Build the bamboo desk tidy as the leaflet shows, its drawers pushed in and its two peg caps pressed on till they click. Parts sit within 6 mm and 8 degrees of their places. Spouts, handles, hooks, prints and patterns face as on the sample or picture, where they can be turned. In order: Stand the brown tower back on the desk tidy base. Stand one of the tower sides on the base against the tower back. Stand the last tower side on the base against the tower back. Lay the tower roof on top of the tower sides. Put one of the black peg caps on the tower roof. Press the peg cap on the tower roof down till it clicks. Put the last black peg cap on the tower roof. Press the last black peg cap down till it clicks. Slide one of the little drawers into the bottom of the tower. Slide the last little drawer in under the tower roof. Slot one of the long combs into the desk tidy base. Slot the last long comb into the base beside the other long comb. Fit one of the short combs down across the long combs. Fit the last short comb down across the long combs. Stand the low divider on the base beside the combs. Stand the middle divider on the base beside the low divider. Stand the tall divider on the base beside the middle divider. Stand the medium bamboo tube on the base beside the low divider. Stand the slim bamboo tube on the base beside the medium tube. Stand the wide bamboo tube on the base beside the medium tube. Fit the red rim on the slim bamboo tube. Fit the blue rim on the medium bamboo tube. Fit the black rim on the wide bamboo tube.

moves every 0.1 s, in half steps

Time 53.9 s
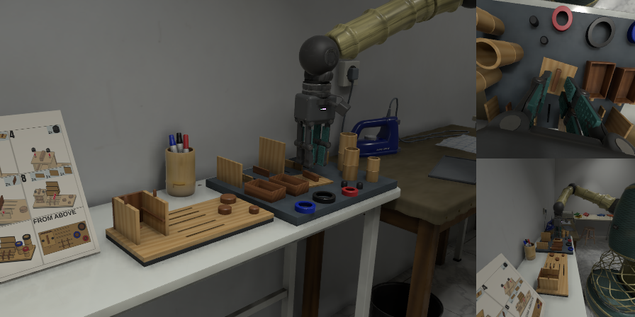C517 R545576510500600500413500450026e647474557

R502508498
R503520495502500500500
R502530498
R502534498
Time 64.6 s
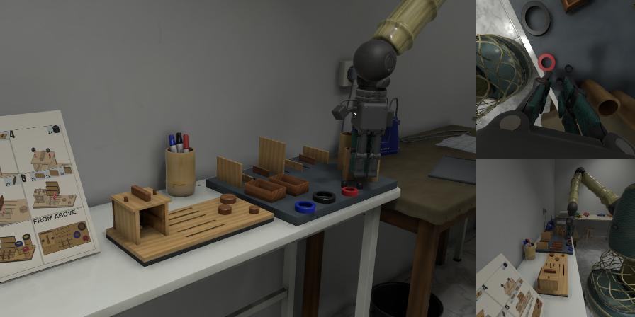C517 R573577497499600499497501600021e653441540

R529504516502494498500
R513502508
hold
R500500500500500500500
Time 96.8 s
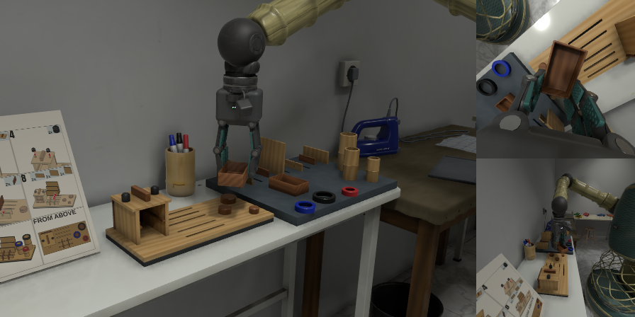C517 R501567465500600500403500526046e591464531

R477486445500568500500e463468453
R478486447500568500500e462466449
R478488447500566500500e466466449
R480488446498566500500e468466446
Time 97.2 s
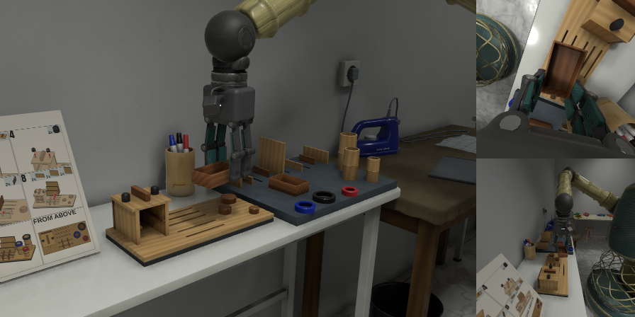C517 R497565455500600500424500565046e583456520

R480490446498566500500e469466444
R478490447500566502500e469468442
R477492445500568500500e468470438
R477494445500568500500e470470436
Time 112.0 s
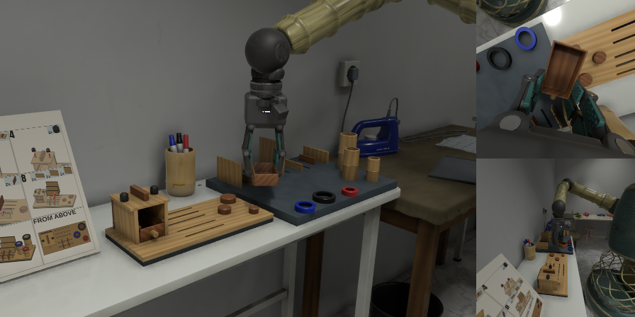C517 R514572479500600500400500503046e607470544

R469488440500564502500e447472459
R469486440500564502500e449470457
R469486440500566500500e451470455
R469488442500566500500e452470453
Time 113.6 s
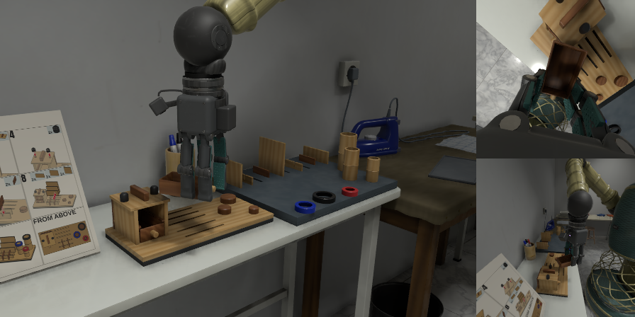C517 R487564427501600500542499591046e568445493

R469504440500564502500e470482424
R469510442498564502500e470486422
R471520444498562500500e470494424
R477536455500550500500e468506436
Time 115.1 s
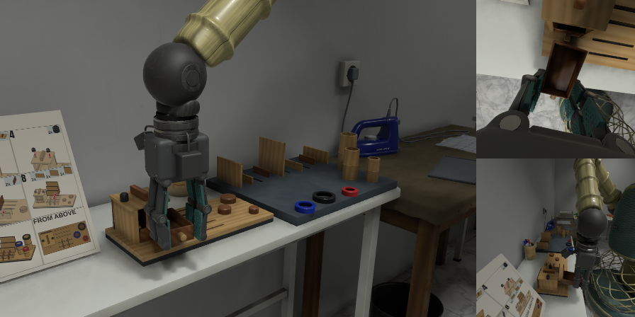C517 R479576412500600500585500553046e556446468

R485506521
R485506519
R492502511
R495498507
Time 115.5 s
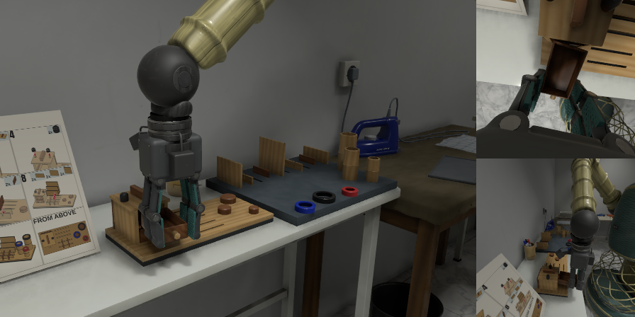C517 R476577415500600499585500552046e556448471

R497498505
R494500501
R492500499
R492500503
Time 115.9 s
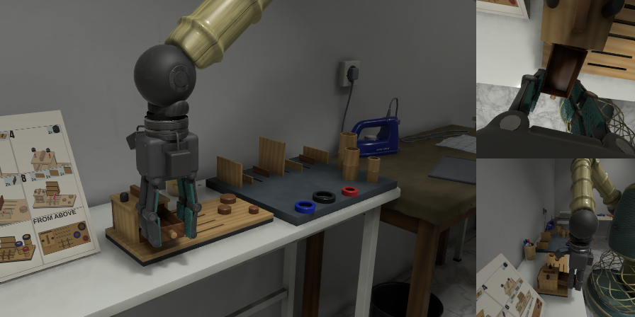C517 R474577416500600499585500552046e555448470

R495500509500498500500
R498500516500490500500
R497500523500482500500
R494500525500482498500e503516530
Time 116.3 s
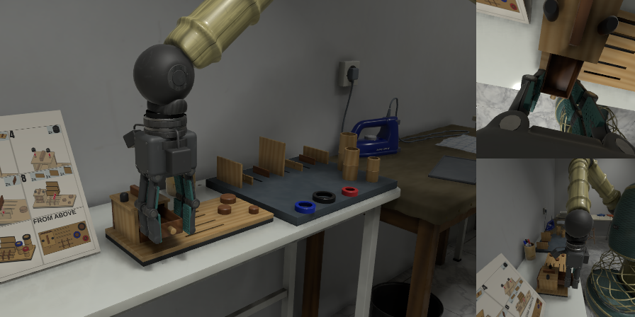C517 R474577420500600499580500559046e556450473

R492500526500486498500e500518528
R486500524500492500500e499514520
R484500525e498510512
R485502519e497508507
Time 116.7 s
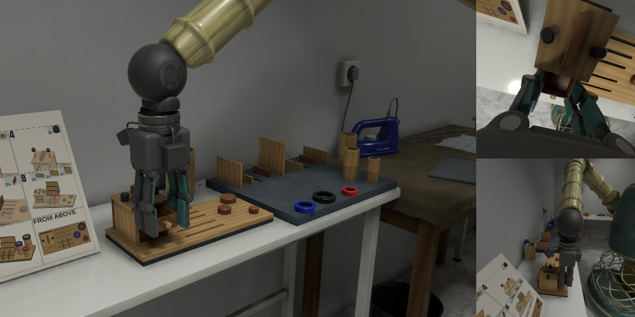C517 R471577425501600499577500563046e555453478

R490502512e499506504
Re498504502
hold
hold
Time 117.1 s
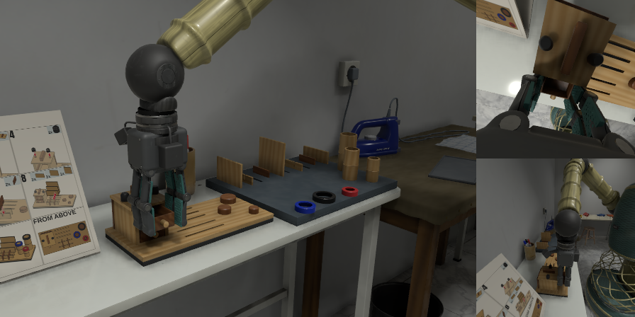C517 R470577426501600499577500563046e555454479

hold
R498500500500500500511
hold
hold
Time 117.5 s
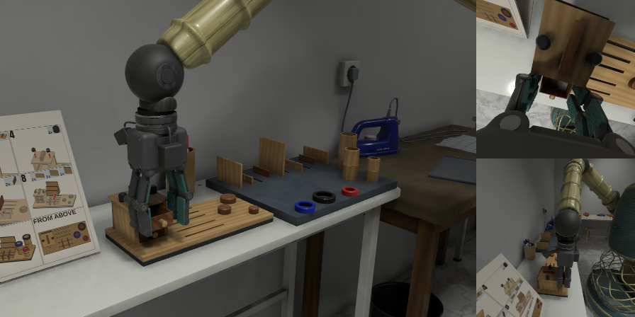C517 R470577426501600499577500563057e555454479

hold
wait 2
R509500491
R519500479
R533500463
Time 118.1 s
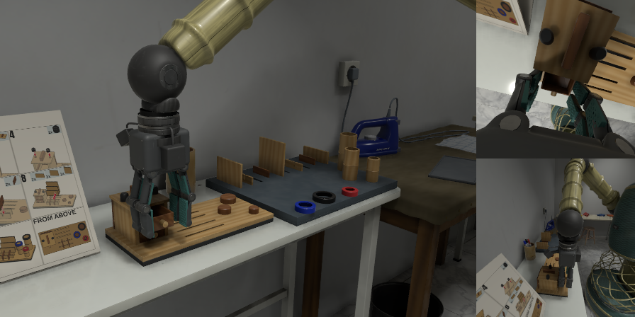C517 R471577424500600499577500563057e555453478

R541500453e505478477
R542500467e508480487
R539498490e514482500
R537498515e519484515
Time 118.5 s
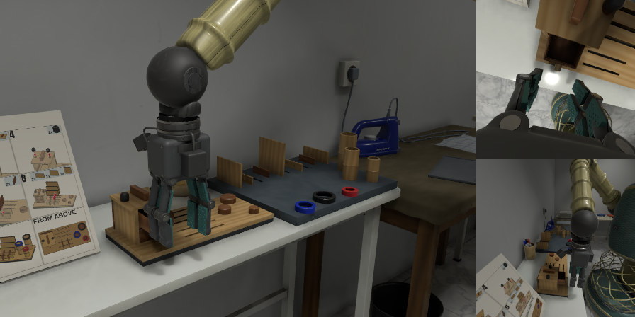C517 R480577417500600499577500563057e558448475

R529500530e518488528
R508500537e512498526
R487500534e503508522
R478500530e499514518
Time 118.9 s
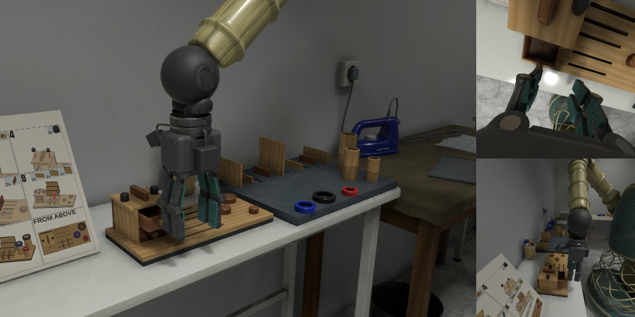C517 R483577423500600499577500563057e560447480

R478500528e498514514
R483500521e498510510
R488498514e499506506
hold
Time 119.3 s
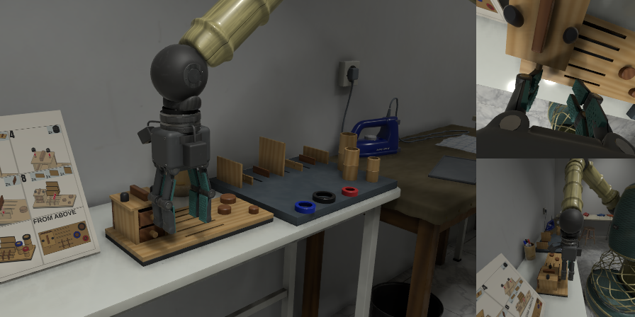C517 R478577429501600499577500563057e560449482

hold
hold
R500500500
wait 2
R507492491500500500496
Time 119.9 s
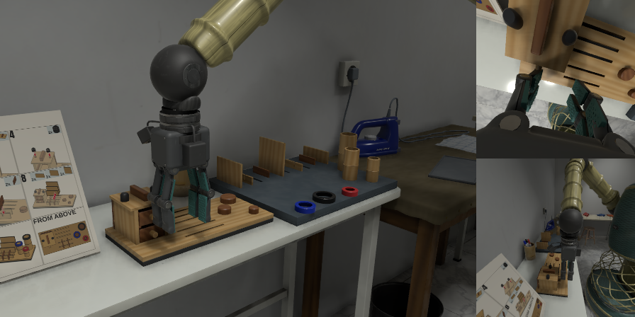C517 R478577429501600499577500563057e560449482

R512482486
R510464488
R506452499e519476505
R507454521e525478520
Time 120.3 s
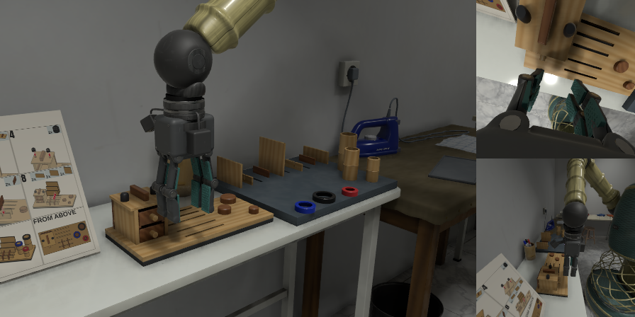C517 R480571427500600499577500563053e563445482

R513464543e531482534
R520480568e537488547
R525494587e541494558
R527500597e544496562
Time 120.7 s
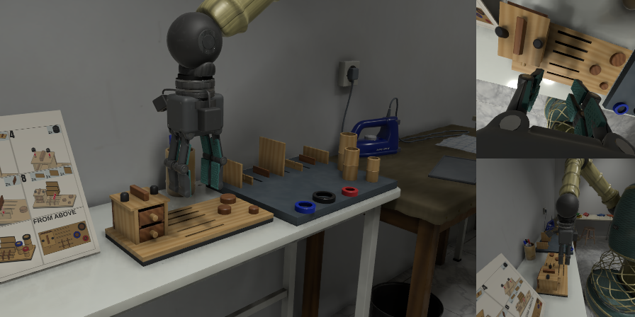C517 R484566441500600499577500563053e571442492

R529502599502498500500e544498562
R529502597e546500560
R529504597e547502558
R529504597500500500500e547504556
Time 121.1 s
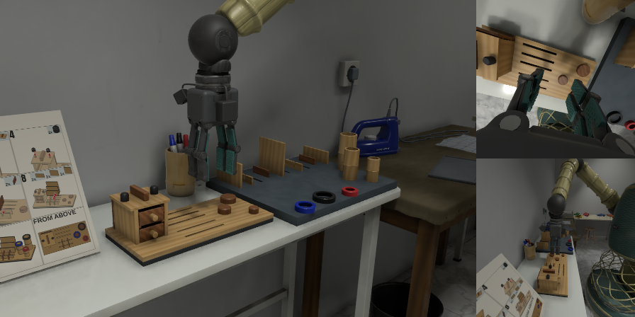C517 R491566462500600499577500564053e581442505

R527504599e549506555
R527502597e549508553
R529504597e548508551
R529502597e550508547
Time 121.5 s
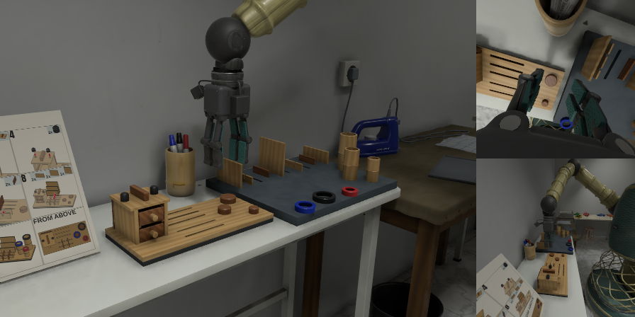C517 R497567483500600499577501564053e592443517

R529502597502498500500e549510545
R526502593e547512541
R523502584e540512536
R518502562
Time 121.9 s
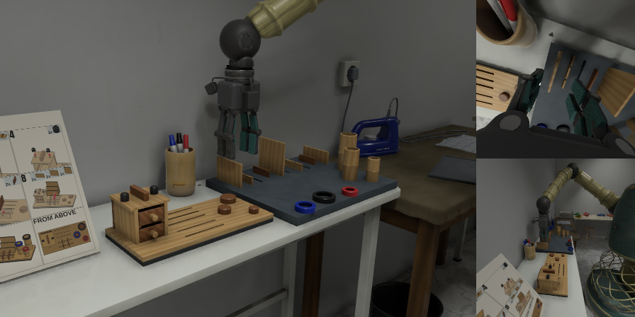C517 R503568503500600499576500565053e602446527

R510502541
R505502519
hold
hold
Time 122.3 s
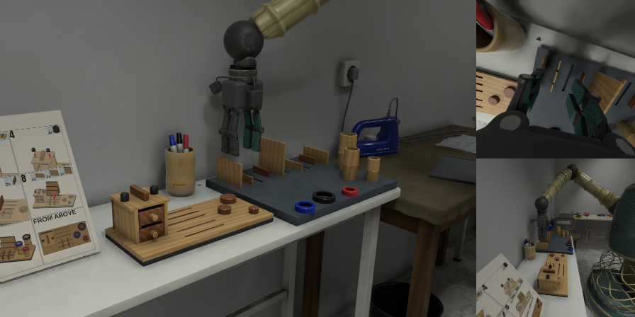C517 R504569509500600500576500565053e604447529

hold
hold
R500500500500500500464
hold
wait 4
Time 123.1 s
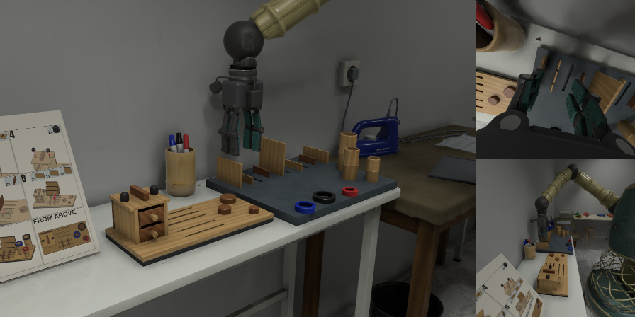C517 R504569509500600500576500565052e604447529

hold
hold
hold
hold
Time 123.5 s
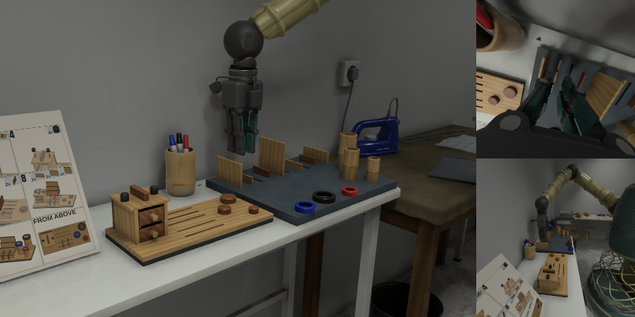C517 R504569509500600500576500565017e604447529

R500504500
R500514500
R498530500
R498550500e479526507
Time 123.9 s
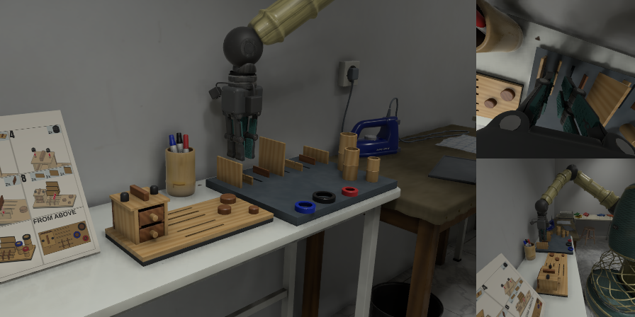C517 R504572509500600500576500565017e603448529

R500558500500500498500e477532510
R500554500e479528505
R500540500e484520502
R500526500
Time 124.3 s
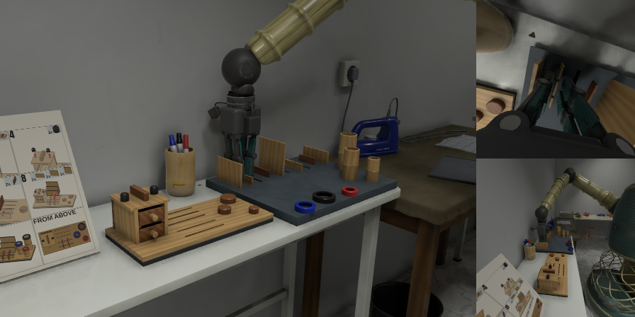C517 R504584509501600500576499565017e598454530

R500516500
hold
hold
hold
R500498498500500500483
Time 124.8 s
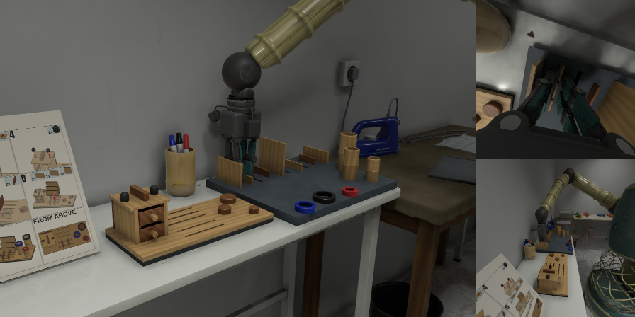C517 R504585509501600500576499565017e597455530

hold
R500500500
hold
hold
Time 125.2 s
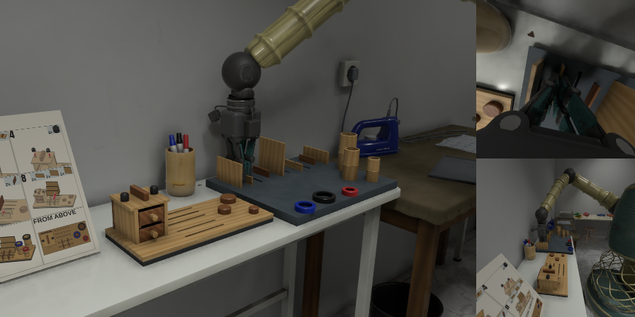C517 R504585509501600500576499565003e597455530

hold
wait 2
R500486500
R500466500
R500436498e526472498
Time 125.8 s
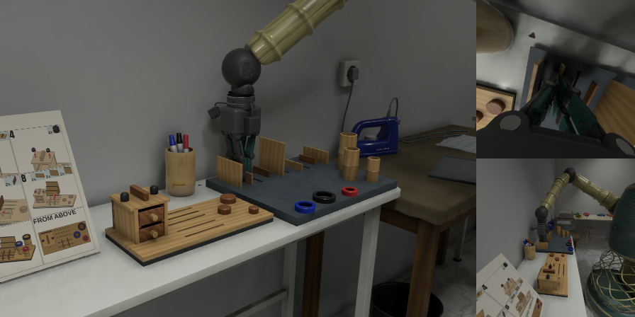C517 R504582509501600500576499565003e599453530

R499416496500498500500e534466497
R498418486500490500500e527466492
R491434467500478500500e513476490
R481464442500462500500e488492488
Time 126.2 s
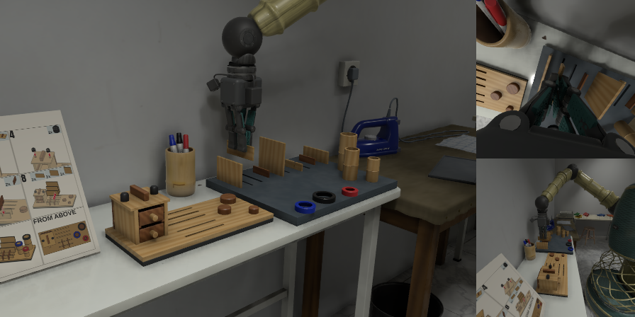C517 R504567507500600500573500569003e604446528

R474488423500446500500e468508487
R470506409500436500500e455518485
R469514404500432500500e449526484
R469516402500432500500e445530482
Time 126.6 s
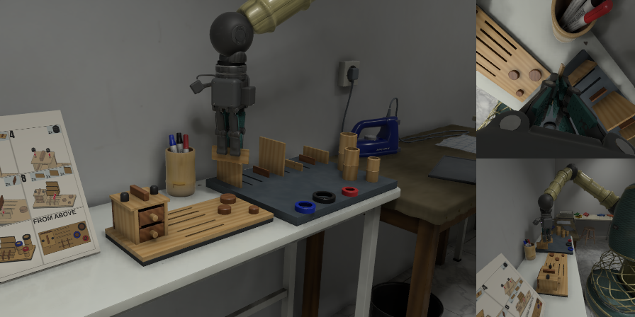C517 R497565487500600500532499595003e595449525

R469516402498432500500e444530480
R471516401498432500500e444530478
R471516401498430500500e441534475
R468516400498430500500e441534471
